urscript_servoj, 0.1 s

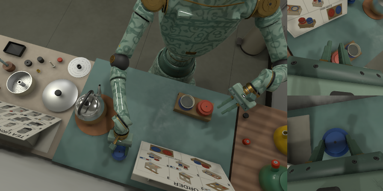R joints 53 30 -31 63 51 -74 -139, 692 -371 46, 56 -8 -82, -14 -99 0, 57. L joints 56 36 -40 118 -142 91 -25, 512 82 233, 38 -61 -70, -85 -53 0, 19. Torso joints 297. Base. Camera 743 -295 1019, -34 4 -94, -2 100 5
servoj([0.9271, 0.5175, -0.5352, 1.0962, 0.8832, -1.2834, -2.4301]) # right
rq_move(123) # right
servoj([0.9858, 0.6308, -0.6941, 2.0609, -2.4759, 1.5955, -0.4437]) # left
rq_move(212) # left
set_torso([0.297])
set_base([0.000, 0.000, 0.0000])

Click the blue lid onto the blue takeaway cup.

servoj([0.7861, 0.6289, -0.5189, 1.4027, 1.0026, -1.3741, -2.4318]) # right
rq_move(127) # right
servoj([0.9854, 0.6311, -0.6943, 2.0614, -2.4767, 1.5956, -0.4432]) # left
set_base([0.000, 0.000, -0.0001])
